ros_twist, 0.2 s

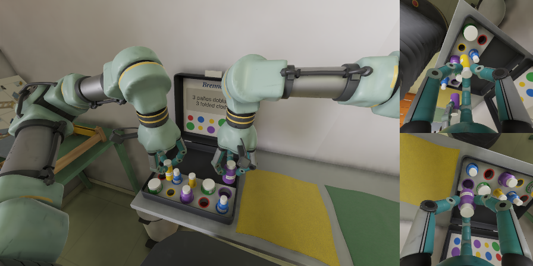R 405 49 148, 0 0 -100, 23 97 0, 31, tips 0 -22 146, 21 12 146, -21 11 146. L 349 215 163, 11 1 -99, 47 88 6, 17, tips 0 17 146, 14 -8 146, -14 -8 146. Base. Head 20 36. Camera 108 32 476, 76 28 -59, 34 -94 0

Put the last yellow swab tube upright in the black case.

right_twist: {linear: {x: -0.003, y: -0.002, z: -0.012}, angular: {x: 0.00, y: 0.00, z: 0.00}}
right_gripper: {position: 0.016}
right_thumb: {thumb_x: 0.000, thumb_y: 0.000, thumb_z: 0.000}
right_index: {index_x: 0.000, index_y: 0.000, index_z: 0.000}
right_middle: {middle_x: 0.000, middle_y: 0.000, middle_z: 0.000}
left_twist: {linear: {x: -0.002, y: -0.002, z: -0.012}, angular: {x: 0.00, y: 0.00, z: 0.00}}
left_gripper: {position: 0.002}
left_thumb: {thumb_x: 0.000, thumb_y: 0.000, thumb_z: 0.000}
left_index: {index_x: 0.000, index_y: 0.000, index_z: 0.000}
left_middle: {middle_x: 0.000, middle_y: 0.000, middle_z: 0.000}
cmd_vel: {linear: {x: 0.000, y: 0.000}, angular: {z: 0.00}}
head: {pan: 0.00, tilt: 0.00}
